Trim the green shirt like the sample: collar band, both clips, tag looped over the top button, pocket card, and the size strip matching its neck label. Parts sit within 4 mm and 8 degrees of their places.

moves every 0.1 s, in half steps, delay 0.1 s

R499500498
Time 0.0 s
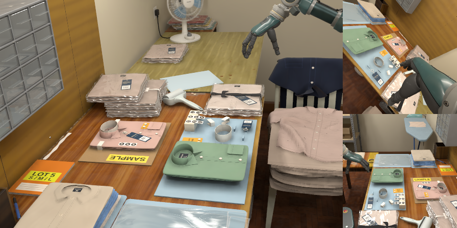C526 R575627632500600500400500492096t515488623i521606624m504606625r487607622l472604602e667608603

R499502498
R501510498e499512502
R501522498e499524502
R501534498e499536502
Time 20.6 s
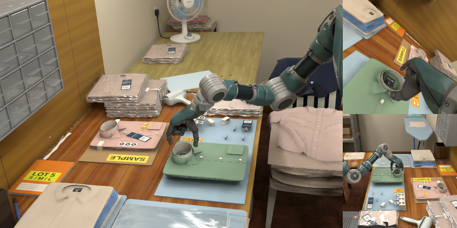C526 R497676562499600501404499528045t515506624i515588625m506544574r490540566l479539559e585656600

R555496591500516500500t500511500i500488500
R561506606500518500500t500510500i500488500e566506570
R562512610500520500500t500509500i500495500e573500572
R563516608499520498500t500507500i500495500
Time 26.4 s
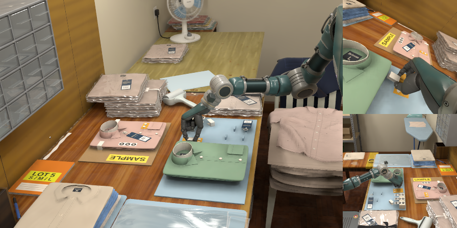C526 R504693596493596475403499525005t515533624i516561626m507545563r490542556l478542551e612656624

R499500488t502508498i501492498r500501500
R499500488501502502500t501507498i500493498
R500498492t501506498i500494498m500500501l500500501
R502492493t501505499m500500502r500500501
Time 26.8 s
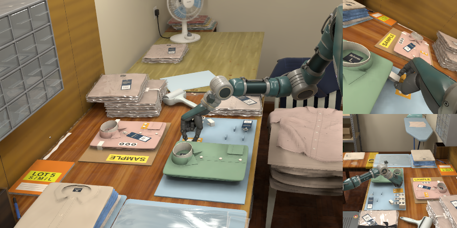C526 R504693594491596474404498526005t516533624i515561626m507545562r490543556l478542551e611657623

R501488496506500498500i501495498m500500503r500500502l500499502
R500486494515500496500t501505499r500499502l501499502
R499488488525500493500t500505499m500500502
R497490482530500494500r500499501
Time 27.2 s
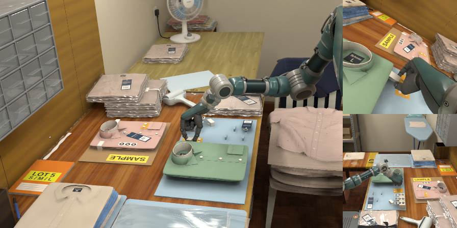C526 R504691594493598481404499526006t516532624i516561625m507545565r490542558l478541553e610657622

R496490478528500495500t500504499m500499502r500500501l500500501
R497492474520500497500i500496499
R495496472510500497500
R497500482504500499500r500500501
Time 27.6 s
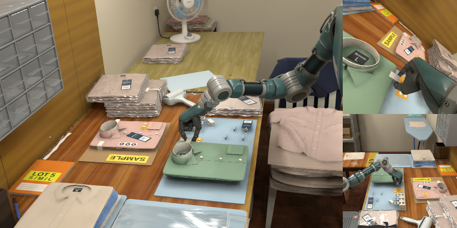C526 R503689590497600498404498526005t516532624i515561625m507543567r490542559l478541554e604657618

R500498492
Rl501500501
hold
Rt500506498i501494498m500500501
